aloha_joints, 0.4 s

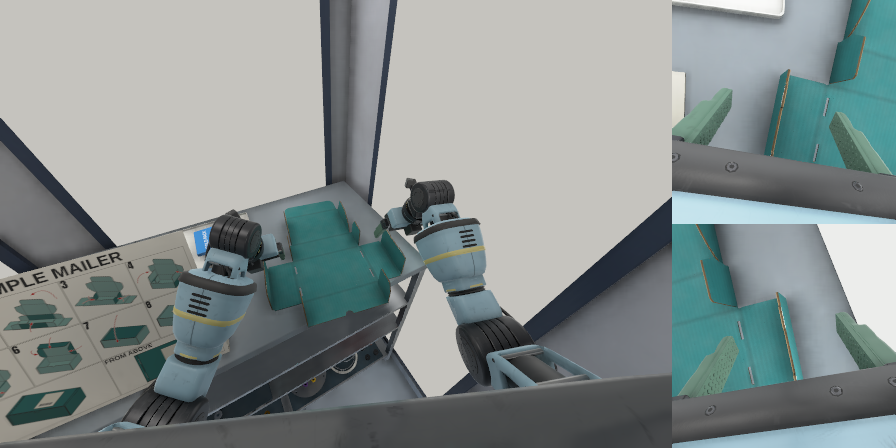R joints 45 8 -8 83 18 -93 -2, 598 -226 103, 42 15 -90, 21 -98 -7, 100. L joints 34 1 -19 103 -1 -103 32, 514 156 101, 45 4 -89, 22 -97 7, 100. Torso joints 517. Base. Head -5 42. Camera 95 -7 598, 74 -6 -67, -9 -100 0
[0.594, 0.020, -0.331, 1.799, -0.016, -1.802, 0.560, 0.91, 0.789, 0.131, -0.145, 1.442, 0.310, -1.624, -0.028, 0.91, 0.517, 0.000, 0.000, 0.000, -0.086, 0.734]

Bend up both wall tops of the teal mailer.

[0.601, -0.007, -0.332, 1.713, -0.008, -1.781, 0.570, 0.64, 0.798, 0.107, -0.169, 1.366, 0.297, -1.611, -0.022, 0.64, 0.517, 0.000, 0.000, 0.000, -0.085, 0.734]
